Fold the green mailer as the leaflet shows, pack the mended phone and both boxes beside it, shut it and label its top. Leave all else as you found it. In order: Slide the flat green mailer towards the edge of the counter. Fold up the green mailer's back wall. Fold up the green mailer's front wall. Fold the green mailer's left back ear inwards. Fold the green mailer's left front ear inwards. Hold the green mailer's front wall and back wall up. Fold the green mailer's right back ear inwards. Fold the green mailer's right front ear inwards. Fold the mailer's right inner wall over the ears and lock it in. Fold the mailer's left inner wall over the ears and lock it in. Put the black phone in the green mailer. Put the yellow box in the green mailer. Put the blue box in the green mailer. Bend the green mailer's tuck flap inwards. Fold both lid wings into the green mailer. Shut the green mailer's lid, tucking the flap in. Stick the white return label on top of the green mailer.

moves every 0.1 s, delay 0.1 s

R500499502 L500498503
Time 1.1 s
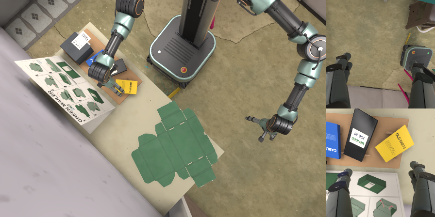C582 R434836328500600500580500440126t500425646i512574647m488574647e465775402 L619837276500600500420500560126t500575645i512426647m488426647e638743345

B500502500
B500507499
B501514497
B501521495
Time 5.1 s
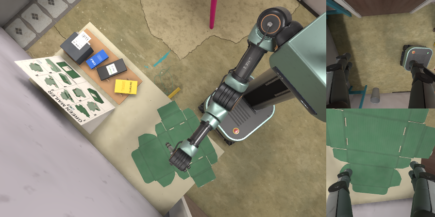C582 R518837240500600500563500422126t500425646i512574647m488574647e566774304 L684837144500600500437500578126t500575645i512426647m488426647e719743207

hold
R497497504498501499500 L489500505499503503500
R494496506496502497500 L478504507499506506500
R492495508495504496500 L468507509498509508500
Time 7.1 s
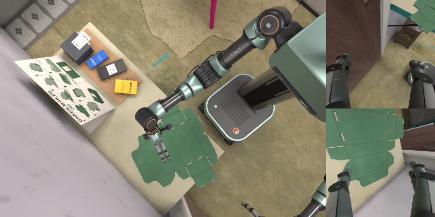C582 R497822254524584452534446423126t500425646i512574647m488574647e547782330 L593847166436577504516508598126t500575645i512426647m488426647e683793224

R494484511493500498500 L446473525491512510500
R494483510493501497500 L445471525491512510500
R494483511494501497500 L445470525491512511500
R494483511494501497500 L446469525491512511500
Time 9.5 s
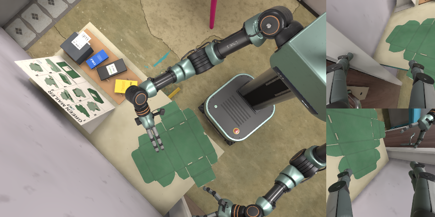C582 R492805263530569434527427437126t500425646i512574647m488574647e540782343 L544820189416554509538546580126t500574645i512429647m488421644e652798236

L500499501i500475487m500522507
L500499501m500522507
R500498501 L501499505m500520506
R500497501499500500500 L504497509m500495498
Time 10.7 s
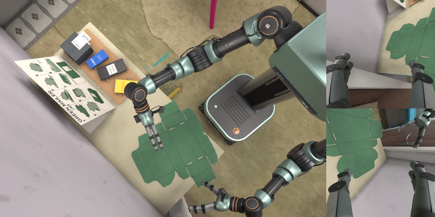C582 R491801264530565430525424440126t500425646i512574647m488574647e540782346 L537811201412546513545570556126t500574646i512426646m488428647e649800243

R501494502498500500500 L473475517475517513500
R501494502498500499500 L474476516475517514500i500501500
R501494502498501499500 L475477515477516513500
R501494502498501500500 L476478513479515512500
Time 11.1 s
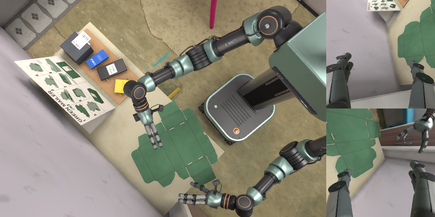C582 R491799265530563428524422442126t500425646i512574647m488574647e539782347 L526803207409536520540589521126t500574646i512427647m488428647e642798244

R501495502 L480481512482513509500
R501496502499500500500 L485485509486510507500
L492491506492506505500
L498496502497502502500
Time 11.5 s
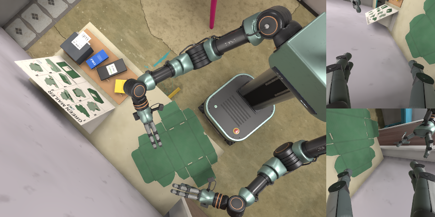C582 R490798266530562427523421443126t500425646i512574647m488574647e539782348 L518795211409530528529595493126t500574646i512427647m488428647e633793243

hold
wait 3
L502499501
R502498500
hold
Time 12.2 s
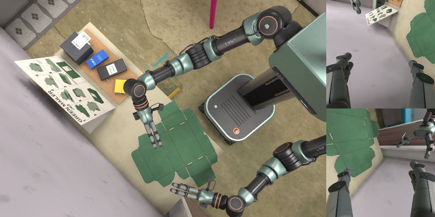C582 R490798266530562427523421443126t500425646i512574647m488574647e539782348 L518795211409530528529595492126t500574646i512427647m488428647e633793244

R502498501 L502498500
hold
hold
R502500500 L501500500
R502504500e499504498 L502504500e499504499
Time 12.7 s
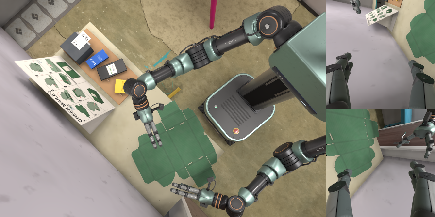C582 R491798266530562427523421443126t500425646i512574647m488574647e539782349 L518795211409530528529595492126t500574646i512427647m488428647e633793244

R502509500e499510498 L502510501e499511499
R501515500e499516498 L502516501e499517499
R501520500e499519498 L501521500e499519499
R501526500e500521498 L501525500e499520499
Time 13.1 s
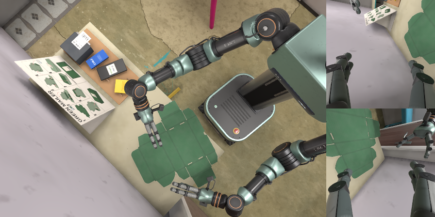C582 R491805266529562427523421443126t500425646i512574647m488574647e539789349 L518802211409530528529595492126t500574646i512427646m488428647e633799244

R501524500e500520499 L501523500e499520499
R501520501e499520499 L501520501e499520499
R502519501e499520499 L501520501e499520499
R502519501e499520498 L502519501e499520499
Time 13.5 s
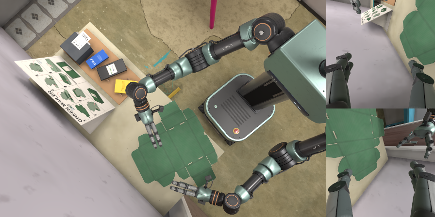C582 R491814266530562427523421443126t500425646i512574647m488574647e540796349 L518811211409530528529595492126t500574646i512427646m488428647e633806244

R501519500e499520498 L502520500e499520499
R501520500e499520498 L501521500e499521498
R501521500e499520498 L501521500e498520499
R501520500e499520498 L501520500e499520499
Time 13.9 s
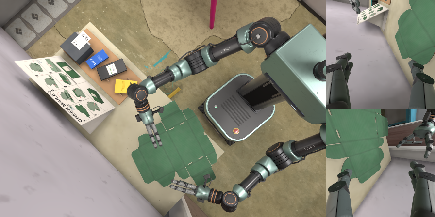C582 R491824266530562427523421443126t500425646i512574647m488574647e540807349 L518821211409530528529595492126t500574646i512427646m488428647e633817244

R502520500e499520498 L502519500e499520499
R502518500e499520498 L502518500e499520499
R502520501e499520499 L501520501e499520499
R501519501e499520499 L501520501e498520499
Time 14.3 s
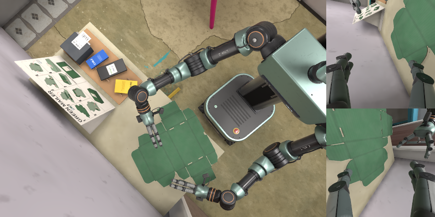C582 R491833266530562427523421443126t500425646i512574647m488574647e540816349 L518830211409530528529595492126t500574646i512427646m488428647e633827244

R501520501e499520498 L501520500e499520499
R501518500e499519498 L501518500e499520499
R501515500e498519498 L501515500e498519499
R501508500e498513498 L501508501e498514499
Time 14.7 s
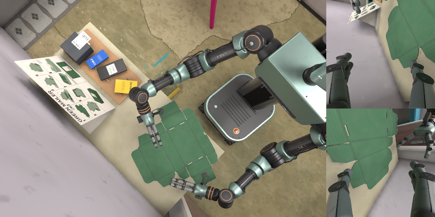C582 R491840266530562427523421443126t500425646i512574647m488574647e540823349 L518838211409530528529595492126t500574646i512427646m488428647e633833244

hold
hold
L502499500
hold
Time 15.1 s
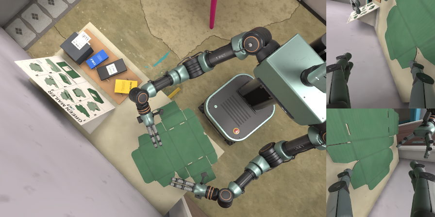C582 R491841266529562427524421443126t500425646i512574647m488574647e539826348 L518839211409530528529595492126t500574646i512427646m488428647e633837244

hold
R500510499500500499500 L498510500500499501500
R499519499 L497519500
R500520499 L498520501500499500500
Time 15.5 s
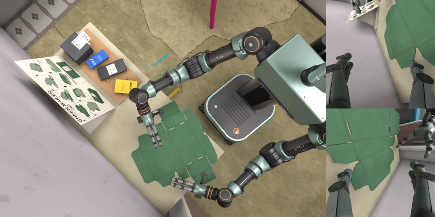C582 R490844265530561427523421443126t500425646i512574647m488574647e539826348 L517842211408529527528596492126t500574646i512427646m488428647e633837244

R501514500 L500513502499499500500
R502507500 L501507502
hold
Rt500496499 Lt500503499
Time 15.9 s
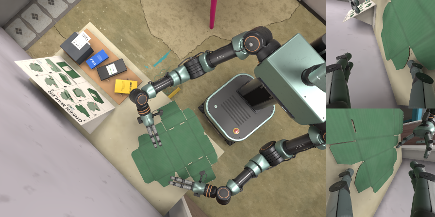C582 R490848265529562427524422443126t500428647i512574647m488574647e540827348 L517846212408529526528596491126t500571647i512427646m488428647e633838245

Rt500495498 Lt500504498
R503505498 L499502501t500505498
R506504494t500494497 L498500506t500506498
R511503489t500493497 L496499513t500507498
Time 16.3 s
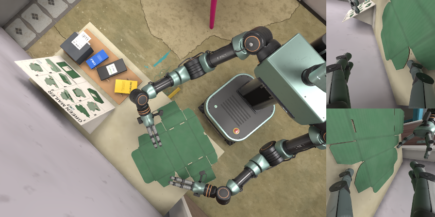C582 R490848265529563428524422442126t500428647i512574647m488574647e540827347 L517846212408530526528596491126t500571646i512427646m488428647e633838245

R515502486 L496499517t500507498
R516502486 L498499518502500500500
R514502491 L504500512505499498500
R512503496 L510501506508498496500
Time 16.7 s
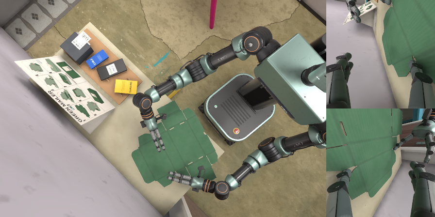C582 R495848260529563428524422442126t500423645i512574647m488574647e543829345 L516845218408530526529596494126t500574646i512427646m488428647e633839251

R512503500 L516502502513496493500t500505497
R514503502t500498500 L522503501517494491500
R516502502t500498499 L525504501519493490500
R516502502t500498499 L526505501519492491500t500506497
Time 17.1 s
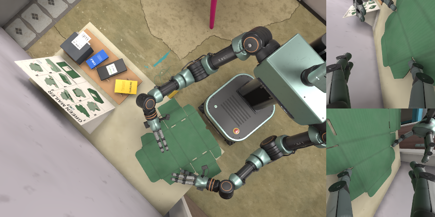C582 R499848260529562428524422442126t500425646i512574647m488574647e545831346 L522846219409533526537592513126t500573646i512427646m488428647e636841252

R516502502 L526507501519492490500
R515502502 L526508502519492490500
R516502502 L527508503519492490500t500507497
R516502502 L527509504518492490500
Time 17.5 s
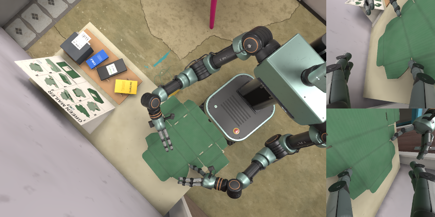C582 R505848261529562427524422443126t500425646i512574647m488574647e549835348 L533849220411539525546577545126t500573645i512427646m488428647e645846254

R515502504 L521508503514494492500t500508497
R512502505 L514507502511495494500
R508502504 L507505501
hold
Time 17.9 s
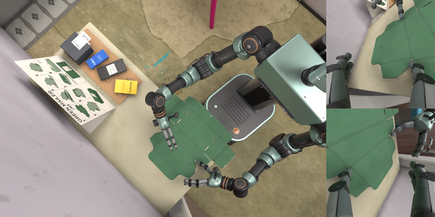C582 R509848263529562427524422443126t500426646i512574647m488574647e552837351 L539851221412542525548565560126t500574645i512427646m488428647e650847255

Rt500496498 L502503500500500499500
hold
hold
R504496503499500500500t500495498 L503502496501501500500
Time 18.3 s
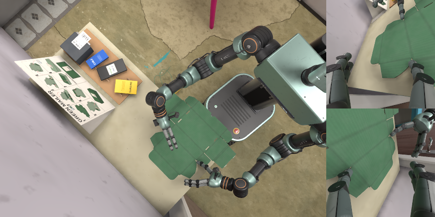C582 R509848263529562427524422443126t500426646i512574647m488574647e552837351 L539851220413542525548564560126t500574645i512427646m488428647e650847254

R507491506498499501500 L505502490503501500500
R509487509497497502500t500497499 L507501485505501500500
R512488511496496503500t500501500 L507500483506501501500t500506498
R522492516494493506500t500503501 L506501485507502500500t500504499
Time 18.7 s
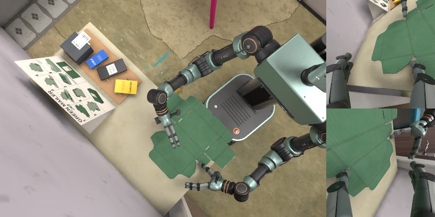C582 R512844266530561426527420446126t500421644i512574647m488574647e552838354 L540851216413540529548560564126t500578644i512427646m488428647e651847250

R535498521491489508500 L506503488509503499500t500501500
R547501527487486510500t500502501 L506504491511504499500t500499501
R554503530485484511500 L505505491512504498500t500495502
R558503531485482511500 L505506491512504498500t500494502
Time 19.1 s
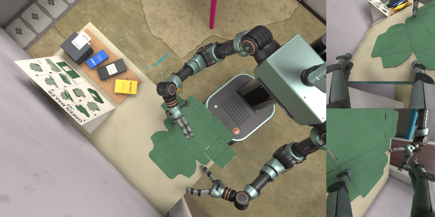C582 R527844275535554423545418464126t500424645i512574647m488574647e558842368 L543853212415536538552549570126t500580644i512427646m488428647e653844241

R560503531484481512500 L505507492512505498500
R558504529484482511500 L505507492512505498500
R555504527486484510500 L504507493513505497500
R548504522488486509500 L503507494513505497500
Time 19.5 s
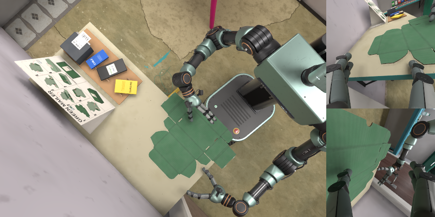C582 R552845287547543423564423495126t500425645i512574647m488574647e570841391 L544856208419531550558535573126t500574645i512427646m488428647e651841234

R540505517490489507500 L503507496511505498500
R526507509495493504500 L503507499510505498500
R514511503 L504507503510505497500
R507512499500499500500 L504506505509505497500
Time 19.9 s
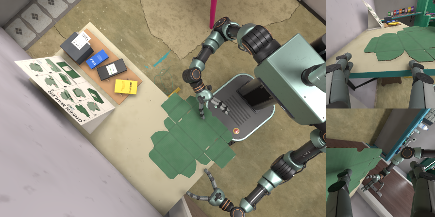C582 R566849293553539425570429513126t500425645i512574647m488574647e581839401 L546859208425523562566518573126t500574645i512427646m488428647e645835228

R505511499 L503505508507505498500
L494502516504503499500
R502502501 L482500525
L472499534
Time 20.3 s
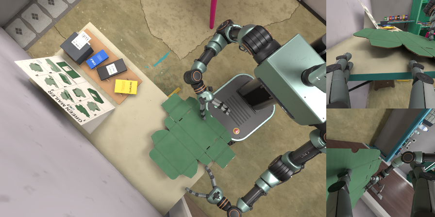C582 R568851293553539425570429513126t500425646i512574647m488574647e584841399 L543861214428520566569512571126t500574645i512427646m488428647e641834230

R500500501 L467499538
Rt500499500 L469499535
L474499528
L485499516
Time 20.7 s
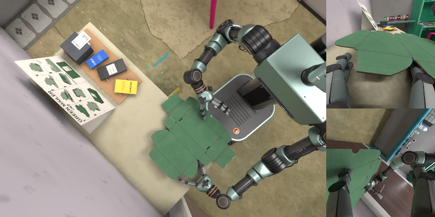C582 R568852293553539425569429513126t500426646i512574647m488574647e584841399 L531861227428521566569512571126t500574645i512427646m488428647e635835237

hold
hold
Rt500498499
R501499500
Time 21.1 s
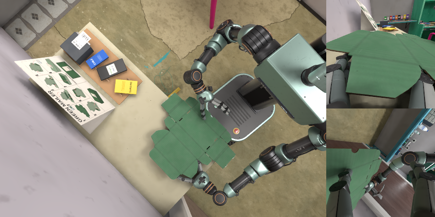C582 R568852293553539425569429513126t500425646i512574647m488574647e584841399 L528861229428521566569512571126t500574645i512427646m488428647e632835239

R500495500
R499491499
R499489498
R500490495498501501500t500501500
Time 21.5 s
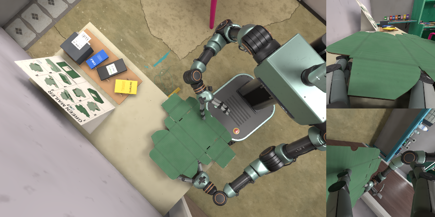C582 R567850292553539425569429512126t500424645i512574647m488574647e583840399 L528861229428521566569512571126t500574645i512427646m488428647e632835239

R504494480492505506500
R508500464486508512500
R512504454482510515500
R513505453482511515500
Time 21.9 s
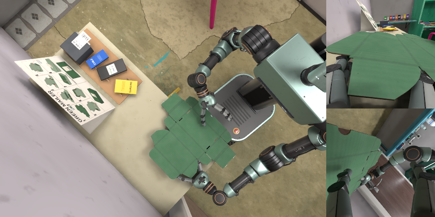C582 R569848280541531414580442517126t500425645i512574647m488574647e599848385 L528861229428521566569512571126t500574645i512427646m488428647e632835239

R511507457484510514500
R506509473491506509500 L500499500
R502512487 L499499500
R500513496 L498499500
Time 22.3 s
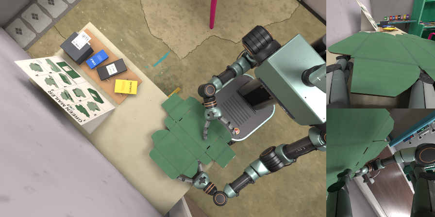C582 R572852267529522407588456517126t500425645i512574647m488574647e618848369 L529861229428520566569512571126t500574645i512427646m488428647e632834239

R500512498 L499498500
L501493501
R502507499t500497499 L503489503t500499500
Rt500495499 L504486504
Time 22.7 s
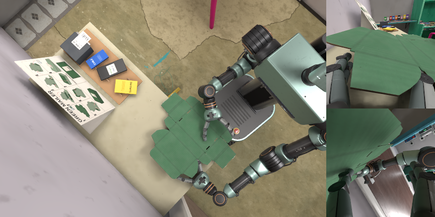C582 R571854266527522406590459516126t500428646i512574647m488574647e619848367 L528859229428520566569513571126t500574645i512427646m488428647e632834238

Rt500494498 L505485506
Rt500493498 L507485508
Rt500491497 L509487509t500502499
Rt500490496 L511489511t500504499
